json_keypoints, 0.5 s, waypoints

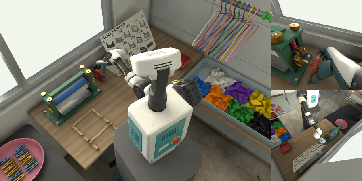R 656 -40 72, -14 47 -87, 96 28 0, 92, tips 15 -7 124, 22 99 125, 4 101 125, -12 91 122, -27 93 108. Base. Camera -380 344 1255, 52 -34 -78, -55 -83 0
{"arm": {"points": [672.2, -96.8, 176.6, 601.7, -55.3, 72.5, 709.4, -24.5, 72.1], "thumb": [15.2, -7.2, 124.4], "index": [21.8, 98.6, 124.6], "middle": [4.0, 101.1, 125.1], "ring": [-12.2, 90.8, 121.6], "little": [-27.3, 92.5, 108.0]}, "base": [0.0, 0.0, 0.000]}

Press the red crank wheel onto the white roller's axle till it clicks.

{"arm": {"points": [664.6, -73.8, 177.0, 601.0, -28.7, 73.6, 694.8, -2.7, 73.1], "thumb": [17.2, 35.8, 125.4], "index": [18.8, 70.6, 125.6], "middle": [5.2, 82.4, 124.2], "ring": [-12.2, 90.7, 121.6], "little": [-27.2, 92.5, 108.3]}, "base": [-0.1, 0.2, 0.001]}
